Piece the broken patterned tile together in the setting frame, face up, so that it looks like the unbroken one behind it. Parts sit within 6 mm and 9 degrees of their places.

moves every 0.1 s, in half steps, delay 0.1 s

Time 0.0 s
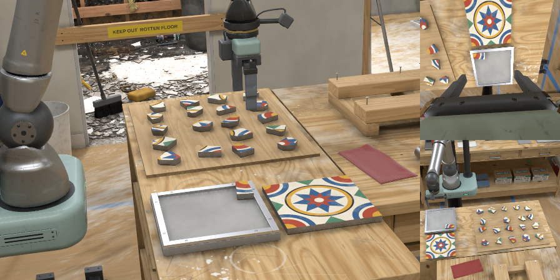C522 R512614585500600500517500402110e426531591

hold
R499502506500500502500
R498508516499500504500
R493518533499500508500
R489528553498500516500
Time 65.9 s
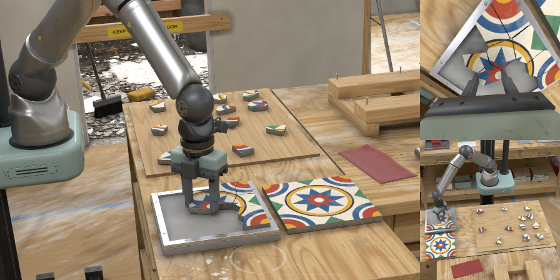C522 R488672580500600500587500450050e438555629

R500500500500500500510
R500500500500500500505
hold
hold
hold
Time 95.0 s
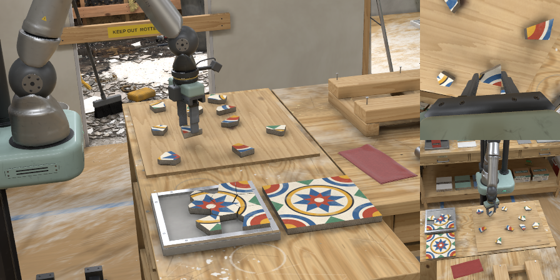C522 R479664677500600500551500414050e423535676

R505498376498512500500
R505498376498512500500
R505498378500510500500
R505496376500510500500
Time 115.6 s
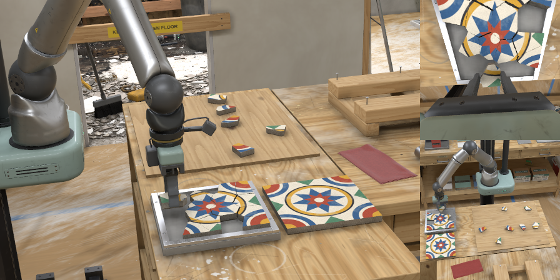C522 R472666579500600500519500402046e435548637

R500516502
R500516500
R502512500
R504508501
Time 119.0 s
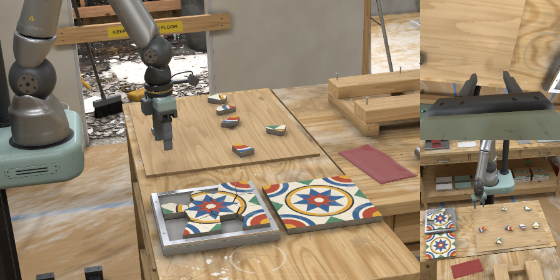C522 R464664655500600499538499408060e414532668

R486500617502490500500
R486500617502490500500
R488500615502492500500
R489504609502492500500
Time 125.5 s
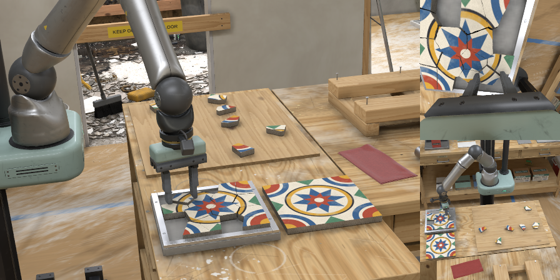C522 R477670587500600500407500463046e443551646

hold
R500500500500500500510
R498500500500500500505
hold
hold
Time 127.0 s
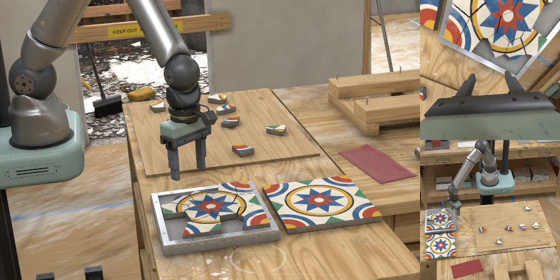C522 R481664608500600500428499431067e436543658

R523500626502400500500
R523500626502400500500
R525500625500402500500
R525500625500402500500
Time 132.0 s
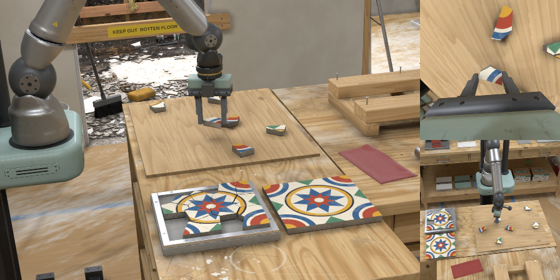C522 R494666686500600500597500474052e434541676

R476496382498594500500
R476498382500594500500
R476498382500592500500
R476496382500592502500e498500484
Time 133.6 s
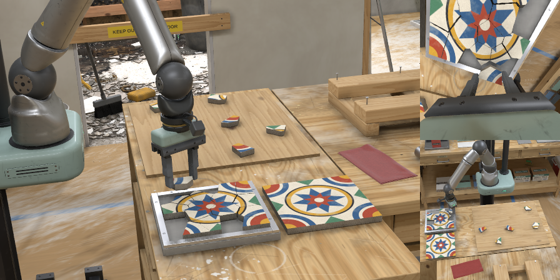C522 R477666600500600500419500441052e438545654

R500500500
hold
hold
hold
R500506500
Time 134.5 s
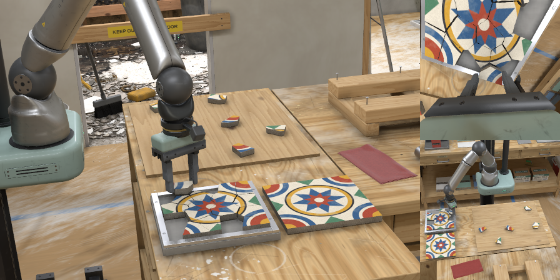C522 R477669599500600500419500441052e440546653

R503510496
R501508496
R500508500
R500508500
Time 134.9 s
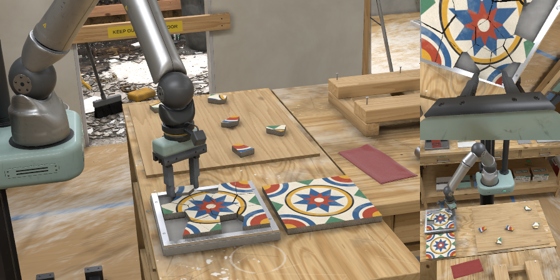C522 R477671599500600500419500441052e441548651

R500508500
hold
hold
R498500502
hold
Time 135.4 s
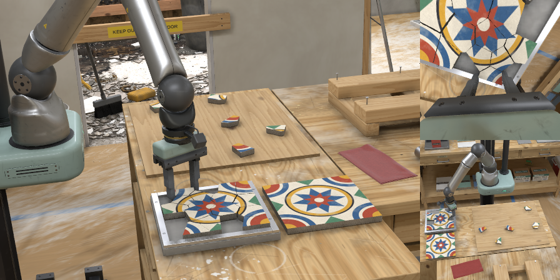C522 R477672599500600500419500441052e442548651

R500500500500500500510
R500500500500500500505
R500500500
hold
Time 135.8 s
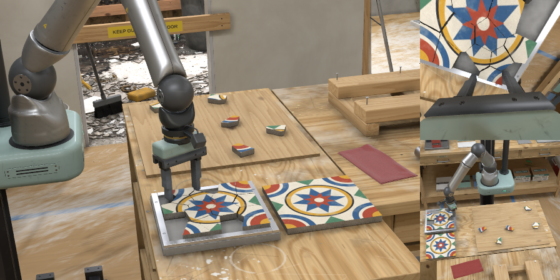C522 R477672599500600500419500441062e442548651

hold
hold
R500486500
R503470506500500500518
R511464538500496500500
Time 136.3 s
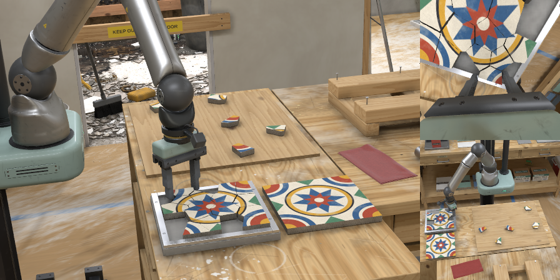C522 R477672599500600500419500441057e441548651

R520468575500492502500
R526478603500488502500
R530490615500484500500
R534498620500482500500
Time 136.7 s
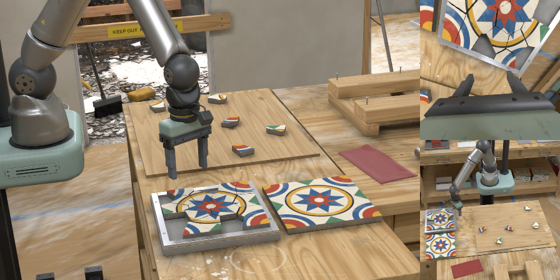C522 R481664614499600500423499437075e437543661

R533502624500482500500
R533500624502482500500
R531500622502482500500
R532500620500484500500
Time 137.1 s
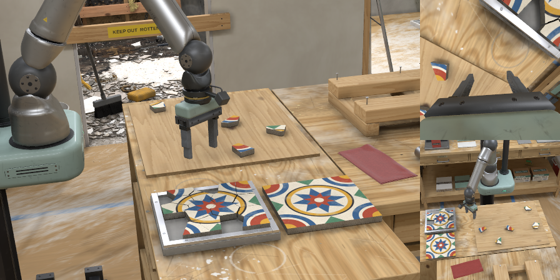C522 R488664641500600500432500426075e434541673

R531500622500484500500
R531500622500482500500
R534500620500482500500
R533500622502482500500
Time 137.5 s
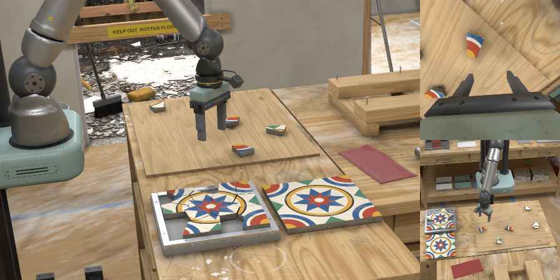C522 R495664668500600499443499418075e434541683

R531500622502482498500
R532502620500484498500e509522554
R531504613500484500500e513526554
R527508599500486500500
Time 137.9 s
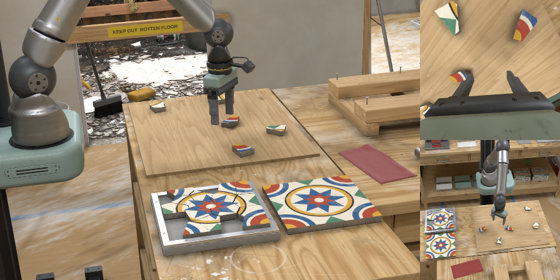C522 R502664691500600500453500412075e435545694

R521512578502490500500
R513514550
R507514525
R503508508
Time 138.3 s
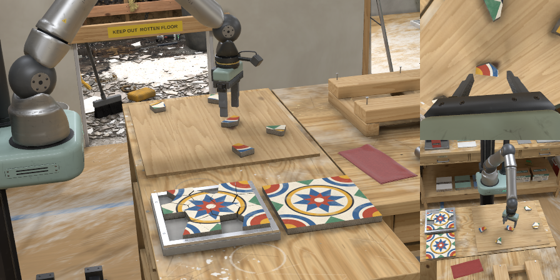C522 R507667712499600500461499408075e438550702

R502502502
hold
hold
hold
R500508500
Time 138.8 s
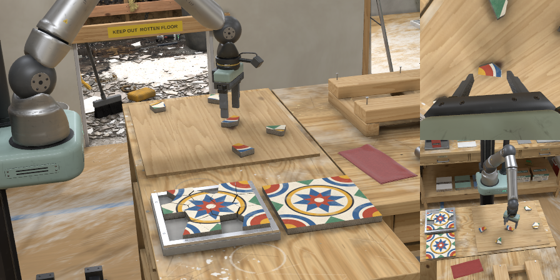C522 R508668713500600500461500408075e439551703

R500516500500502500500
R500522500
R500524500500502500500
R500518500
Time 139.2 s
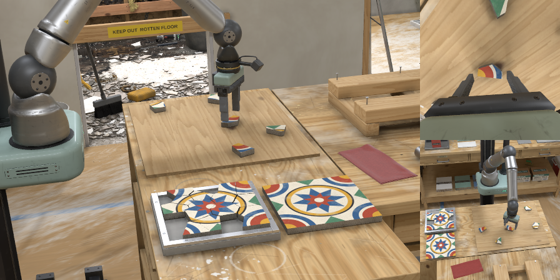C522 R508671713499600500460500408075e440552704

R500510500
R500506500
hold
hold
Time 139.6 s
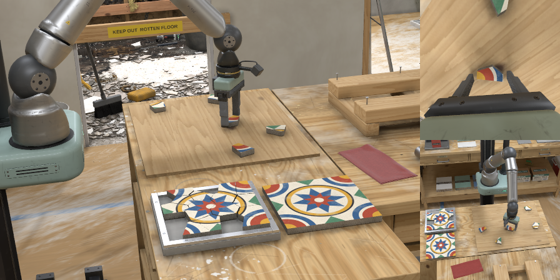C522 R508674713499600500459500409075e442554704

R500498500500500500474
hold
hold
hold
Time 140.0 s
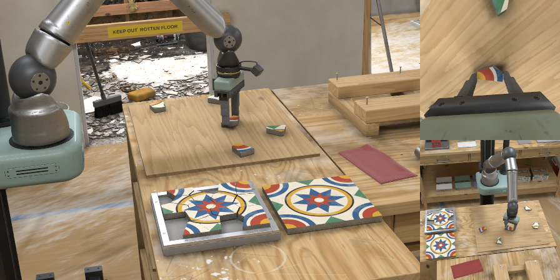C522 R508674713499600500459500409060e442554704

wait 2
R500486500
R499472494
R489464466500496500500
R477464432500492500500
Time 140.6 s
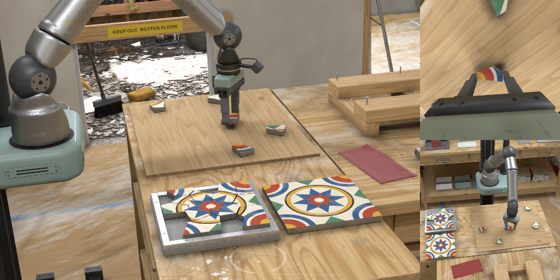C522 R507671713500600500459500409060e440552703

R467474404500486500500
R463488390500478500500
R462496384500476500500
R460498383498476500500
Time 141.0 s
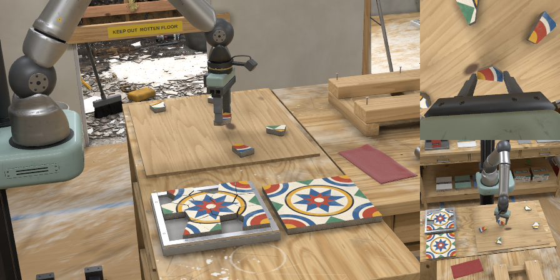C522 R502665697500600500468500405060e435544692

R460496383498476500500
R462496384500476502500
R462496384500476502500
R461496386500476500500
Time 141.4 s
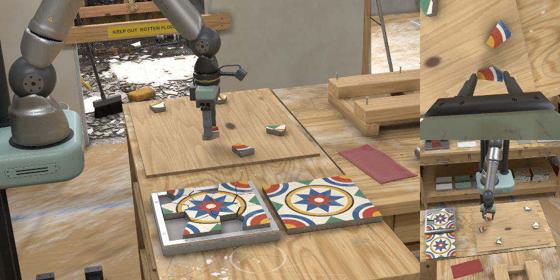C522 R492664668500600500488500401060e432540679

R461496386500476500500
R462498384498476500500
R462498384498476500500
R462496384500476500500
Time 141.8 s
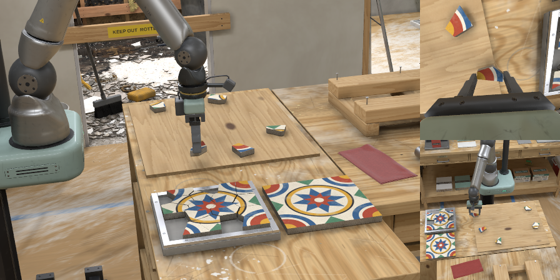C522 R485664645500600500504500400060e428538666

R462496384500476500500
R461498386498476500500
R461498388498476500500
R465498392500478502500e502512454
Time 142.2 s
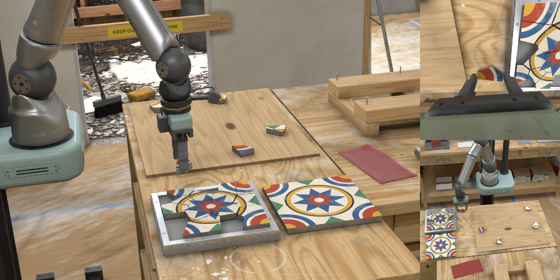C522 R476663619500600500523500403060e426538654

R469500407500484502500
R476504428498488500500
R483506451
R492508473
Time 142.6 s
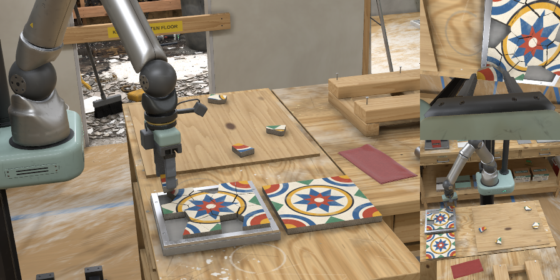C522 R468663596500600500538500407060e427541644

R497506490500500500500
hold
hold
hold
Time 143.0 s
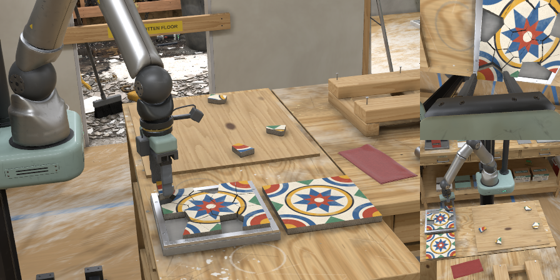C522 R467665592500600500538500408060e427542642

hold
R500506500
R500512500
R500516500
R500514500
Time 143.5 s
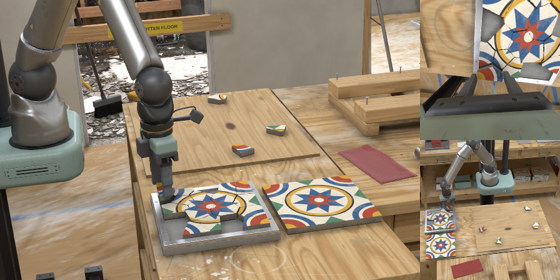C522 R467666592500600500538500408060e428542642

R502512500
R504510499
R504508499
R502508500
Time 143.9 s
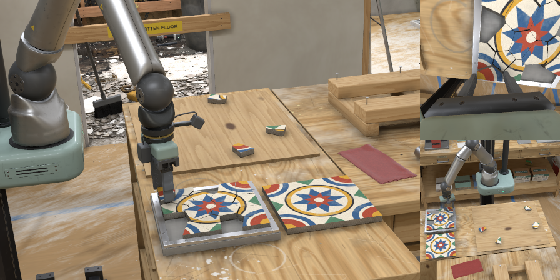C522 R467669592500600500538500408060e429544640

hold
hold
R498500500
hold
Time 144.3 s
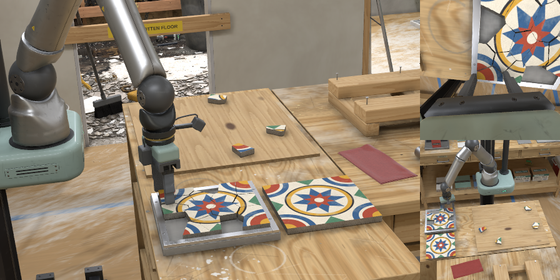C522 R467670592500600500538500408060e430544640

hold
hold
R500500502500500500510
R500500500500500500505
hold
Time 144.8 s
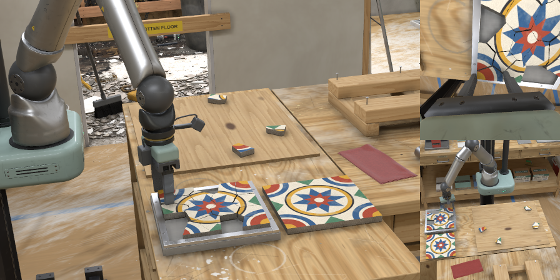C522 R467670592500600500538500408062e430544640

R500500500
hold
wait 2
R500486502
R503474510500498500500
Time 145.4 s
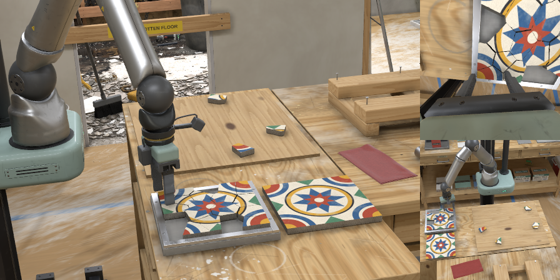C522 R467670592500600500538500408065e430544640

R508472544500496500500
R515480581500494500503
R520488606500488500500
R522496616500482500500
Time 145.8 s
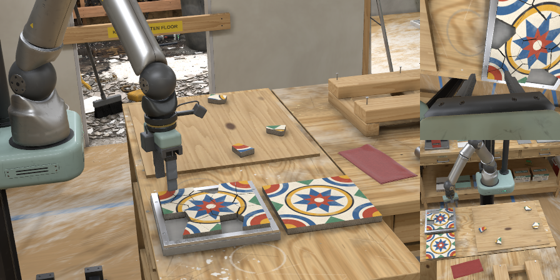C522 R469665601500600500541500409068e426540647

R524500620500478500500
R523500622500478500500
R524500620502478500500
R522500620502478500500
